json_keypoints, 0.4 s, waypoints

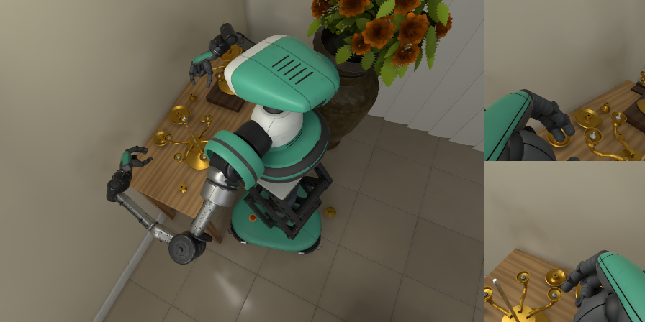R 414 -5 1109, -24 50 -83, 92 38 -4, 31, tips 15 15 125, 15 78 126, 6 44 74, -10 40 66, -22 39 59. L 414 343 1000, -4 -75 -66, -97 20 -16, 24, tips 14 -27 124, 24 -66 125, 7 -66 125, -10 -40 66, -22 -40 60. Base. Camera -309 444 2022, 35 -28 -89, -75 -66 -9
{"right": {"points": [443.1, -65.4, 1208.8, 390.7, -14.5, 1110.3, 437.4, 4.9, 1108.5], "thumb": [15.1, 15.4, 124.7], "index": [14.8, 78.4, 125.6], "middle": [6.1, 43.7, 74.2], "ring": [-9.9, 40.0, 66.1], "little": [-21.6, 39.3, 59.2]}, "left": {"points": [419.2, 432.9, 1079.5, 392.8, 347.5, 996.5, 435.2, 338.9, 1003.4], "thumb": [14.4, -27.3, 124.2], "index": [23.7, -65.8, 125.4], "middle": [6.5, -66.2, 125.1], "ring": [-9.7, -39.8, 65.8], "little": [-21.8, -39.6, 59.5]}, "base": [0.0, 0.0, 0.000]}

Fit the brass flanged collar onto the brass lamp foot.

{"right": {"points": [422.8, -245.6, 1133.8, 379.5, -153.0, 1065.9, 430.3, -147.7, 1060.2], "thumb": [15.2, 14.9, 124.8], "index": [15.1, 78.5, 125.6], "ring": [-9.9, 39.9, 66.1], "little": [-21.2, 39.3, 58.5]}, "left": {"points": [419.1, 433.2, 1079.3, 392.1, 347.9, 996.2, 435.7, 339.1, 1003.3], "thumb": [14.5, -27.2, 124.2], "index": [24.1, -66.7, 125.2], "little": [-21.7, -39.6, 59.6]}, "base": [-0.1, 0.1, 0.000]}
